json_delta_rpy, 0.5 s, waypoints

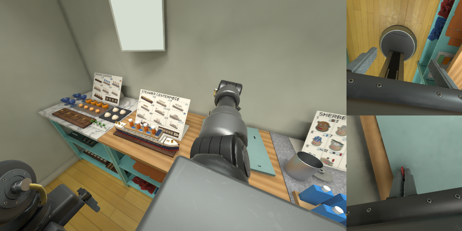R 54 -913 52, -17 -3 -99, -16 99 0, 5. L 316 -20 269, 0 0 -100, 0 -100 0, 110. Base. Head -63 35. Camera 90 -79 631, 37 -73 -58, -89 -45 0

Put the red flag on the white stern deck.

{"right": {"position": {"x": 7.3, "y": 12.0, "z": 30.4}, "rotation": {"roll": 0.2, "pitch": -0.1, "yaw": -2.8}, "grip": 0.00}, "left": {"position": {"x": 0.1, "y": 0.1, "z": 0.0}}, "base": {"forward": 0.0, "left": 0.3, "turn_left": 0.0}}
